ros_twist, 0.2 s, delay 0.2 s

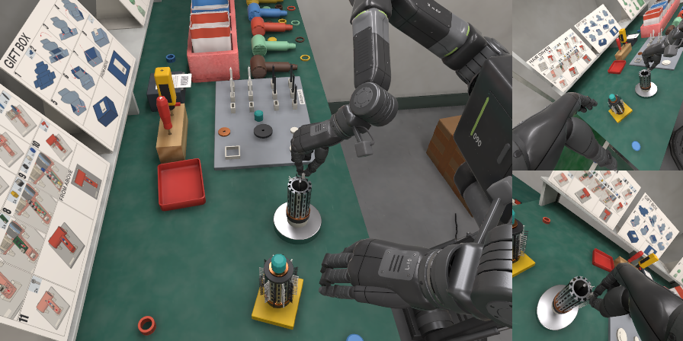R 474 -10 166, 10 -1 -99, 98 -17 10, 0, tips 16 39 124, 16 52 126, 6 45 63, -10 43 56, -22 42 51. L 436 351 333, -9 -15 -98, -86 50 0, 96, tips 15 12 123, 21 -106 124, 4 -106 125, -13 -107 122, -28 -104 102. Base. Camera 594 593 840, -1 -67 -74, -100 6 -3

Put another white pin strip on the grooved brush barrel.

right_twist: {linear: {x: 0.021, y: -0.002, z: 0.001}, angular: {x: 0.03, y: 0.01, z: 0.61}}
right_gripper: {position: 0.000}
right_thumb: {thumb_x: -0.001, thumb_y: -0.010, thumb_z: 0.003}
right_index: {index_x: -0.001, index_y: 0.010, index_z: 0.003}
right_middle: {middle_x: 0.000, middle_y: 0.000, middle_z: 0.000}
right_ring: {ring_x: 0.000, ring_y: 0.000, ring_z: 0.000}
right_little: {little_x: 0.000, little_y: 0.000, little_z: 0.000}
left_twist: {linear: {x: 0.000, y: 0.000, z: 0.000}, angular: {x: 0.00, y: 0.00, z: 0.00}}
left_gripper: {position: 0.096}
left_thumb: {thumb_x: 0.000, thumb_y: 0.000, thumb_z: 0.000}
left_index: {index_x: 0.000, index_y: 0.000, index_z: 0.000}
left_middle: {middle_x: 0.000, middle_y: 0.000, middle_z: 0.000}
left_ring: {ring_x: 0.000, ring_y: 0.000, ring_z: 0.000}
left_little: {little_x: 0.000, little_y: 0.000, little_z: 0.000}
cmd_vel: {linear: {x: 0.000, y: 0.000}, angular: {z: 0.00}}
